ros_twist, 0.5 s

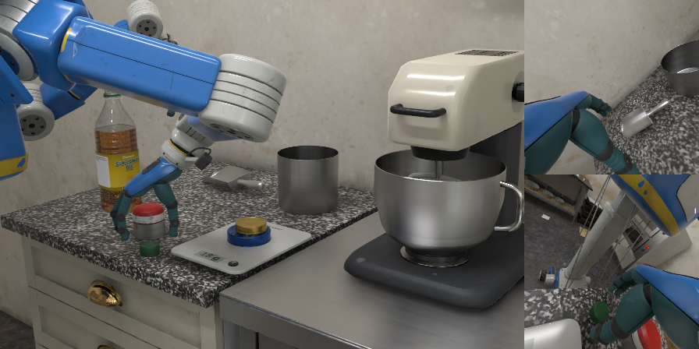R 312 -186 44, 0 0 -100, -71 71 0, 71, tips 15 4 125, 21 90 126, 4 89 125. L 615 3 207, 0 0 -100, -100 0 0, 96, tips 15 12 123, 21 -106 124, 4 -106 125. Camera -417 -1071 466, 74 62 -27, 64 -77 -2

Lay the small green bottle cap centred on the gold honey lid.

right_twist: {linear: {x: -0.001, y: 0.002, z: -0.056}, angular: {x: 0.00, y: 0.00, z: 0.00}}
right_gripper: {position: 0.053}
right_thumb: {thumb_x: 0.000, thumb_y: 0.018, thumb_z: 0.000}
right_index: {index_x: 0.000, index_y: -0.018, index_z: 0.000}
right_middle: {middle_x: 0.000, middle_y: -0.017, middle_z: 0.000}
left_twist: {linear: {x: 0.000, y: 0.000, z: 0.000}, angular: {x: 0.00, y: 0.00, z: 0.00}}
left_gripper: {position: 0.096}
left_thumb: {thumb_x: 0.000, thumb_y: 0.000, thumb_z: 0.000}
left_index: {index_x: 0.000, index_y: 0.000, index_z: 0.000}
left_middle: {middle_x: 0.000, middle_y: 0.000, middle_z: 0.000}
